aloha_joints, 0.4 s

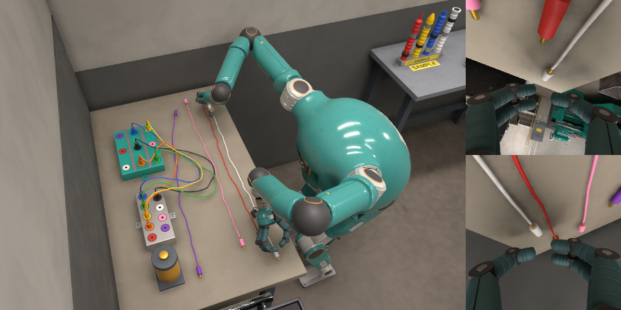R joints 130 109 -99 136 71 -111 74, 381 -481 44, 2 -67 -74, 92 -28 28, 21, tips 0 -19 129, 12 18 131, -12 18 131. L joints 152 57 -116 130 -74 103 -68, 381 260 41, -2 73 -69, -94 -26 -24, 20, tips 0 19 129, 12 -18 131, -12 -17 130. Torso joints 294. Base. Camera 708 741 1162, -22 -61 -76, -94 33 0
[2.647, 1.002, -2.031, 2.261, -1.292, 1.805, -1.191, 0.15, 0.000, 0.019, 0.129, 0.012, -0.018, 0.131, -0.012, -0.017, 0.130, 2.269, 1.896, -1.730, 2.375, 1.238, -1.933, 1.289, 0.16, 0.000, -0.019, 0.129, 0.012, 0.018, 0.131, -0.012, 0.018, 0.131, 0.294, 0.000, 0.000, 0.000]

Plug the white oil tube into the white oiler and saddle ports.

[2.571, 0.967, -2.050, 2.262, -1.359, 1.762, -1.146, 0.16, 0.000, 0.019, 0.129, 0.012, -0.019, 0.131, -0.012, -0.018, 0.130, 2.184, 1.861, -1.769, 2.383, 1.178, -1.862, 1.366, 0.17, 0.000, -0.019, 0.129, 0.012, 0.019, 0.131, -0.012, 0.019, 0.131, 0.294, 0.000, 0.000, 0.000]
